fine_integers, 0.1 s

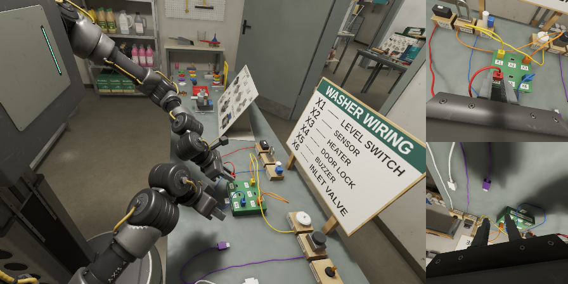R 505 -110 117, 59 5 -80, -51 80 -33, 33. L 581 49 93, 71 1 -70, 0 -100 -1, 19. Base. Camera 410 -427 638, 15 77 -62, 99 -13 8
50532,-11045,11742,-8226,23796,-2073,3272,58147,4919,9259,-28855,116,-12106,1871,0,0,0

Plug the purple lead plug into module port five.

48944,-13913,10309,-2726,25479,-601,3272,59986,4610,9192,-28895,64,-12131,0,19,1,-1
